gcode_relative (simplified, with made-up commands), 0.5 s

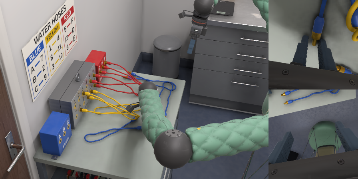R 533 -187 301, 15 17 -97, -6 -98 -18, 81. L 686 82 16, 0 0 -100, 28 -96 0, 20. Base. Camera 501 1300 1238, 15 -76 -63, -98 -20 1

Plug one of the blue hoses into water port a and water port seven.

T1 G91 G1 X-0.3 Y0.1 Z0.2
T2 G91 G1 X0.1 Y0.3 Z13.7 A0.1 B-0.4 C1.5 S19.7
